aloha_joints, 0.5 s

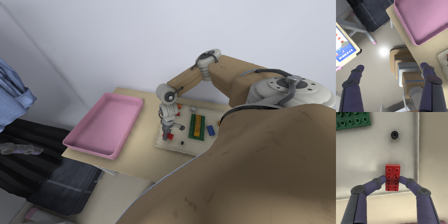R joints 75 43 -107 113 -68 -22 46, 294 -276 785, 0 0 -100, -37 93 0, 25, tips 0 -20 145, 0 21 146. L joints 125 20 -108 94 -83 32 -109, 400 195 1089, 0 0 -100, 0 -100 0, 126, tips 0 75 146, 0 -74 147. Torso joints 526. Base. Head -45 51. Camera 74 -54 1389, 44 -44 -78, -71 -71 0
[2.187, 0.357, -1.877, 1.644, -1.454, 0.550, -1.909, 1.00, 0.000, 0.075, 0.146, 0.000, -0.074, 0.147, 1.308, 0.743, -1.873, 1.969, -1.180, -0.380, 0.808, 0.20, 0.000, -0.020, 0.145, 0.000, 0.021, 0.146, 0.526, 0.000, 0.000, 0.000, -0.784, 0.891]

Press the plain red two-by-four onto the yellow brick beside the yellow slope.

[2.186, 0.357, -1.878, 1.642, -1.453, 0.550, -1.911, 1.00, 0.000, 0.075, 0.146, 0.000, -0.074, 0.147, 1.328, 1.323, -1.887, 2.200, -1.121, -0.365, 0.300, 0.08, 0.000, 0.007, 0.132, 0.000, -0.019, 0.123, 0.526, 0.000, 0.000, 0.000, -0.784, 0.890]
